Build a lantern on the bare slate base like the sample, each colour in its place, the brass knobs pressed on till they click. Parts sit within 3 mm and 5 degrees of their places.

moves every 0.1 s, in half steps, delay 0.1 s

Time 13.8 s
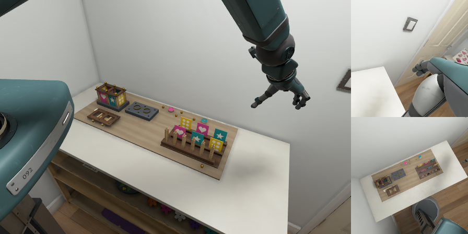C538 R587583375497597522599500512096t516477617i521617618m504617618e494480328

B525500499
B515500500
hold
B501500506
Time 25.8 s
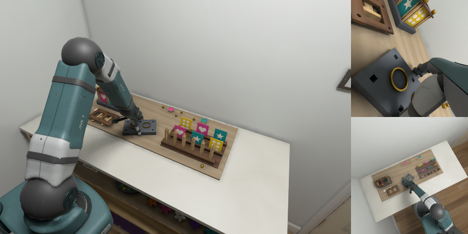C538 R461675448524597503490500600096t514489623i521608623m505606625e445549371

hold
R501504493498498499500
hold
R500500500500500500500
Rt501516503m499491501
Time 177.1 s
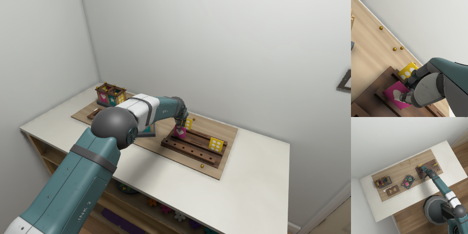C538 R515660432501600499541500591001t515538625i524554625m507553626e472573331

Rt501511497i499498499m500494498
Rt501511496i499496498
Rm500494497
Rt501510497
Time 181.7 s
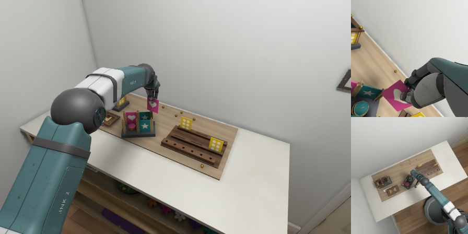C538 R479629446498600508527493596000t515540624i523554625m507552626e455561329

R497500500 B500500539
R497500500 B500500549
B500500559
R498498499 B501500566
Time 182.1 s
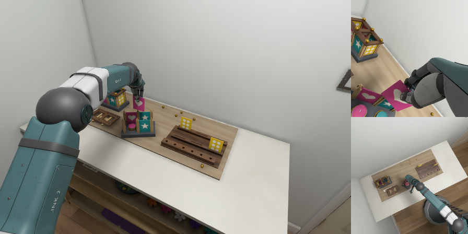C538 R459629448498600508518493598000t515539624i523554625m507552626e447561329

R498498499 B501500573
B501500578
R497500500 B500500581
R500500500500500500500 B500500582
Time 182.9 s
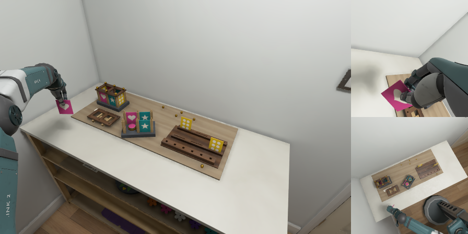C538 R367629430494600506471493595000t515539624i523554625m507552626e410561318

B501500563
B501499556
B501499547
R502498501 B501499536
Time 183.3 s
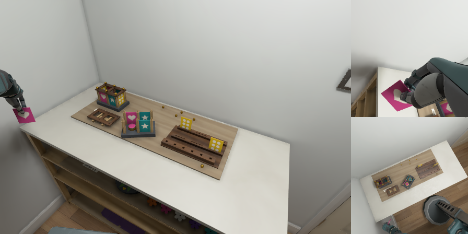C538 R339629415493600505456493589000t515539624i523554625m507552626e401561312

R502500501 B501499524
R502500501 B500499512
R502500501 B496499501
B485500489
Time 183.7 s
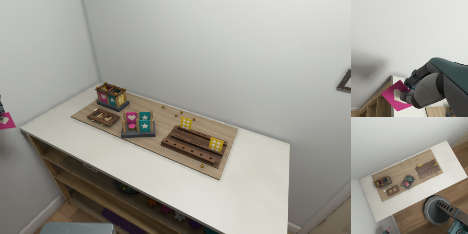C538 R327629406493600504449493586000t515539624i523554625m507552626e396561308

B469500476
R507498501 B455501463
R509496502 B445502455
B441503451
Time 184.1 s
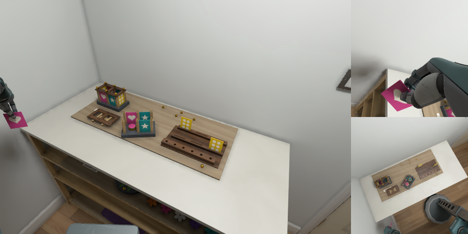C538 R349629412493600505453493588000t515539624i523554625m507552626e417561311

B442503453
B448503459
B459503467
B474502477
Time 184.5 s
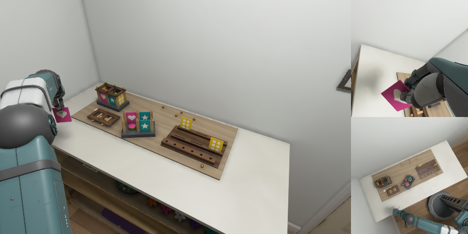C538 R387629421494600505462493592000t515539624i523554625m507552626e440561314

R496502499 B489502489
R493502499
hold
hold
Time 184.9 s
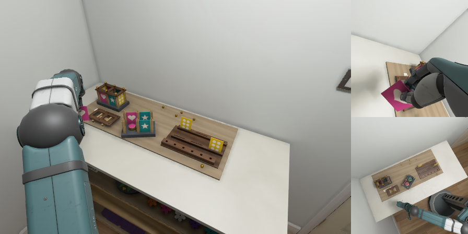C538 R401629424494600506467493594000t515539624i523554625m507552626e450561314

hold
hold
hold
hold
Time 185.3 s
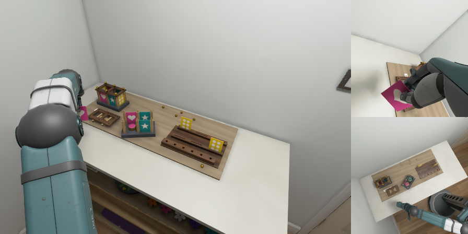C538 R400629423494600506466493594000t515539624i523554625m507552626e450561314

R504500501500500500500 B500500500
R531498506501502498500
R561496513501504496500
R589492520502506494500
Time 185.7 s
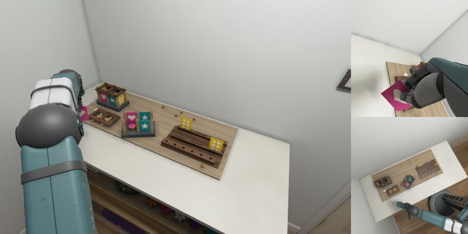C538 R402629424495600506467492594000t515539624i523554625m507552626e450561314

R604492524503506492500
R608494525503506492500
R610492526502508491500
R613494525502508491500
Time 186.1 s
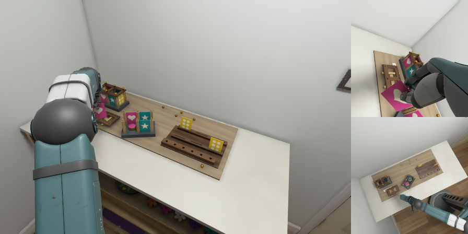C538 R422627428500600508471492595000t515539624i523554625m507552626e458558315

R613494525502508491500
R602502522502506491500
R586512520502506494500
R554524512501504496500
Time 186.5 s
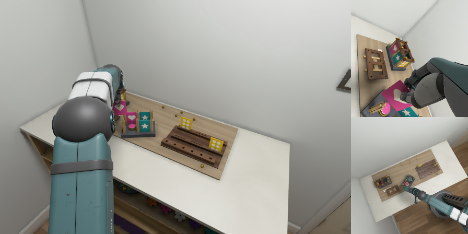C538 R445626434506599509475492597000t515539624i523554625m507552626e466558316

R523528506
R506520502
hold
hold
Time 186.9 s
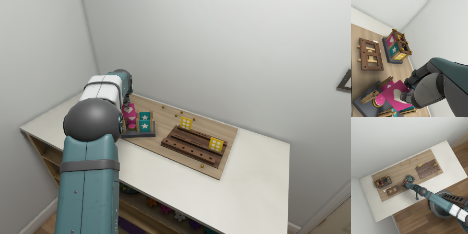C538 R452631436508599510477493597000t515539624i523554625m507552626e468560318

R501500498
hold
R498502499
R497504500501498498500
R497506500
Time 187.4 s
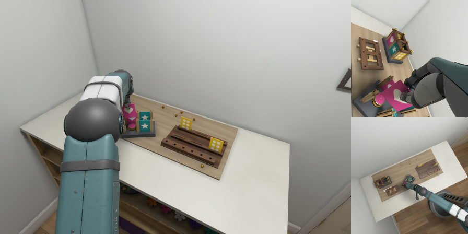C538 R452632435508599510476492597000t515539624i523554625m507552626e468560318

hold
R500508500
R500514500
R498518499
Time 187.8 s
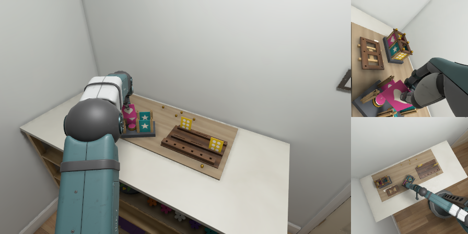C538 R451633435508599510476492597000t515539624i523554625m507552626e468560318

R498516499
R500510500
R500506500
R498504499
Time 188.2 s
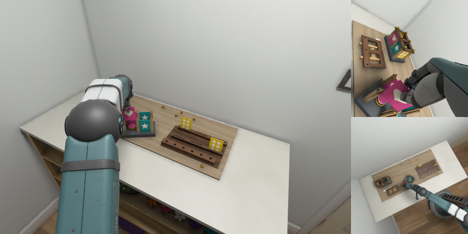C538 R451636435508599510476492597000t515539624i523554625m507552626e468561319

R496502499
R496504499
R498508499
R500512500
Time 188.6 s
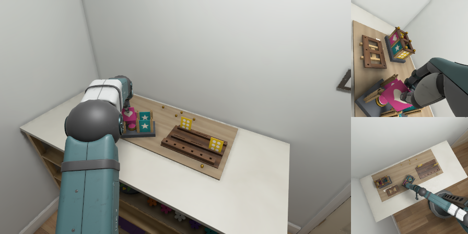C538 R451637435508599510476492597000t515539624i523554625m507552626e468561319

R502512501
hold
hold
hold
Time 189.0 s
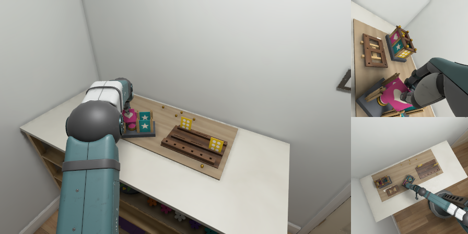C538 R451639435508599510476492597000t515539624i523554625m507552626e468562320

R503514500500504503500
R506526499501508506500
R508534499499510507500
R507534501501508506500
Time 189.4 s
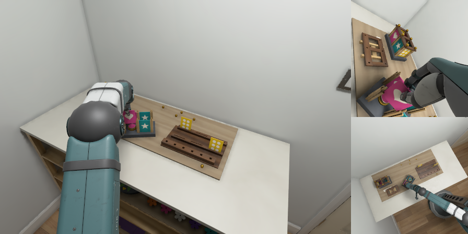C538 R452642435506599510479491597000t515539624i523554625m507552626e468563320

R504542501
R503550500499502502500
R501554498
R500548500
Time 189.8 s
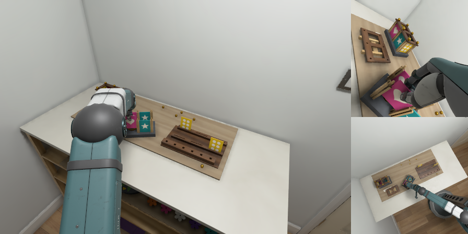C538 R452650435504599509482491598000t515539624i523554625m507552626e468566322

R500530500
hold
hold
hold
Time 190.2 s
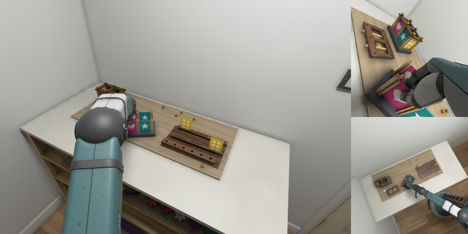C538 R452656435504599509482491598000t515539624i523554625m507552626e468568324

hold
Rt499507498i500498499m499495498
Rt500502499i500499500m500498499
Rt500499500i500501500m500501500
Rt500497500i500503500m500503500
Rt500495500i500505500m500505500
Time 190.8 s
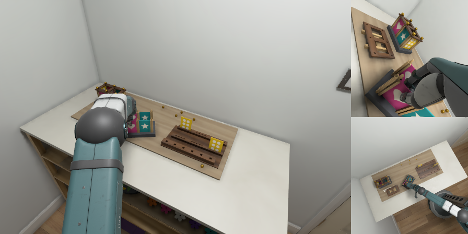C538 R452657435504599509482491598001t515538624i523554625m507553626e468568324

Rt500491500i500509500m500512499
R500500500t500494500i500506500m500509499
Rm500505500
hold
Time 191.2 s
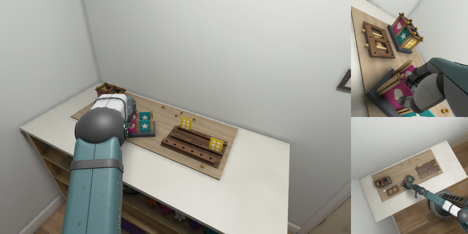C538 R452657435504599509482492598017t515530624i523562625m507563625e468569324

hold
R500480500
R498460499t500499500i501502500m500502500
R488448496500502503500i501502501
R473452492501502506500
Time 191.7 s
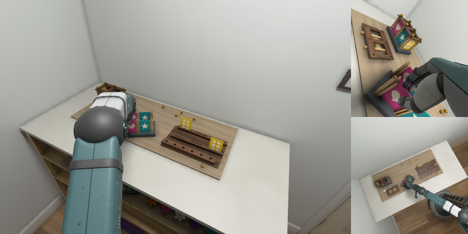C538 R452653435504599509482492598018t515530624i523563625m507564625e468567323

R443466485498504512500
R415480479496506518500
R399494473497508520500
R394502472495508522500
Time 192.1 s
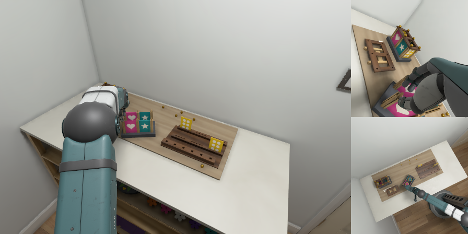C538 R439646432495600508487491599021t515529624i524565626m507565625e463562319

R393508471494508521500
R393510471494508521500
R393510471494508521500
R393508471494508521500
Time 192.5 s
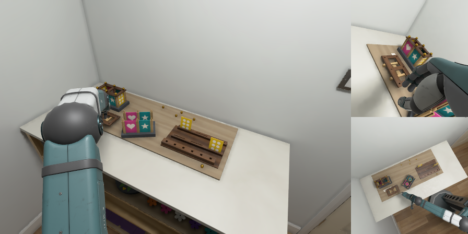C538 R416647426480598505494494600021t515529624i524565626m507565625e455563317

R393508471494508521500
R399510473492508519500
R421520478493506515500
R446528485494504511500
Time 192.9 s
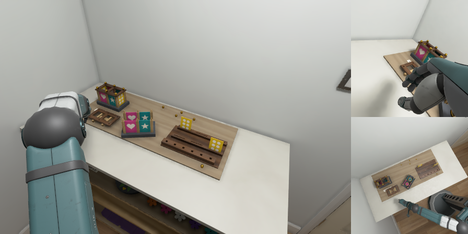C538 R397649421468595502500498600021t515529624i524565626m507565625e448565316

R471520492498502506500
hold
hold
hold
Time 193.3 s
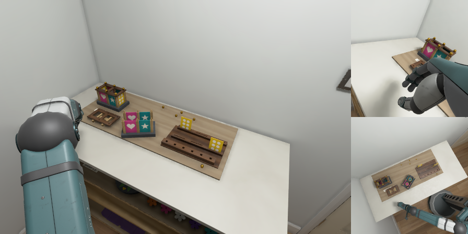C538 R390653419464593500502500600021t515529624i524565626m507565625e445568317

B499500500
B493500497
B480500492
B465500486
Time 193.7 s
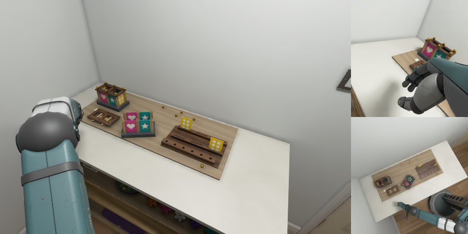C538 R392653419464593501502500600021t515529624i524565626m507565625e449567317

B452501481
B444501477
B439501475
B437501475
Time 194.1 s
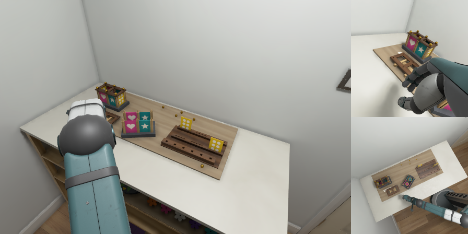C538 R422653420464593503508500600021t515529624i524565626m507565625e475567315

B440501475
B447501478
B457501483
B470501488
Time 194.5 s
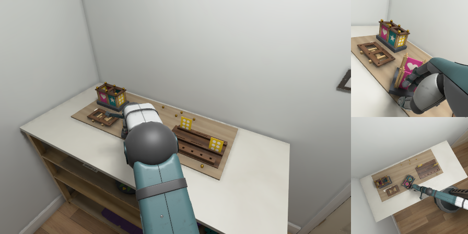C538 R454652419464593505514500599021t515529624i524565626m507565625e496567312

B485500494
B496500494
B501500483
B501500465
